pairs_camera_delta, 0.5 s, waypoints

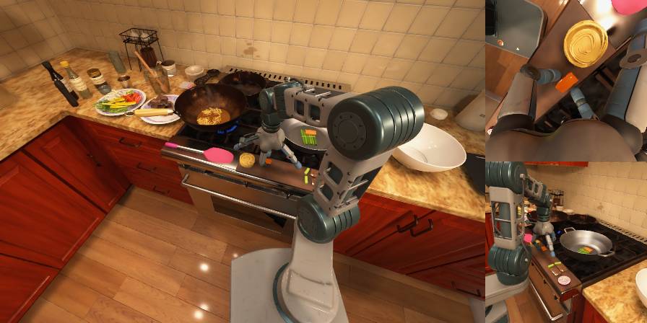R 91 -10 741, 0 63 78, 37 -72 58, 34, tips 0 -27 157, 124 0 138, 0 26 157, -124 0 138. Base. Camera 1530, 0 -63 -78

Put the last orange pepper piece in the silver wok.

position x=+0 y=+0 z=+0 rotation rx=+0.1 ry=-0.2 rz=-0.2 grip=-11 thumb thumb_x=+0 thumb_y=+9 thumb_z=+0 index index_x=+0 index_y=+0 index_z=+0 middle middle_x=+0 middle_y=-3 middle_z=-1 ring ring_x=+0 ring_y=+0 ring_z=+0 | base forward=+0 left=+0 turn_left=+0.0
